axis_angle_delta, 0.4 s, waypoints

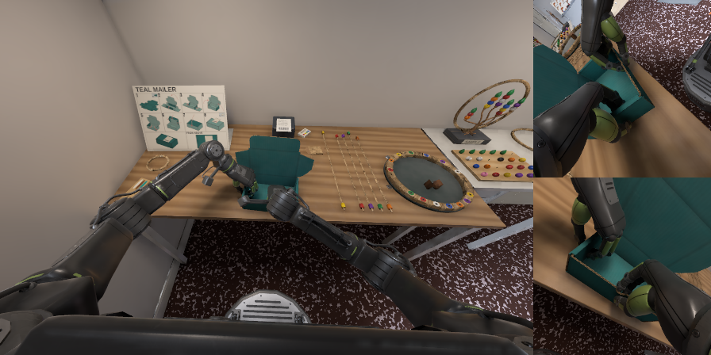R 440 -4 845, 3 6 -100, 100 -1 3, 0, tips 15 39 124, 23 51 124, 5 50 125, -10 43 56, -22 42 51. L 505 100 832, 3 2 -100, 12 99 3, 10, tips 16 -34 123, 24 -60 124, 6 -59 124, -10 -44 55, -22 -42 50. Base. Head 2 50. Camera 97 2 1418, 64 2 -77, 4 -100 0

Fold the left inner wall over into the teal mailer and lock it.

right position: -0.3 -0.2 -1.0; rotation: -0.45 0.89 -0.11 0.9; thumb: 0.4 3.1 -1.6; index: -0.3 -1.3 -0.6; middle: -0.1 -1.5 -0.9; ring: 0.0 0.0 0.0; little: 0.0 0.0 0.0
left position: 0.0 0.8 -1.1; rotation: 0.49 0.66 0.57 1.0; gripper: 2.6; thumb: -0.1 0.8 0.1; index: 0.0 -0.7 0.2; middle: 0.0 -0.9 0.1; ring: 0.0 0.4 1.0; little: 0.0 0.2 0.6
base: 0.0 0.0 0.0
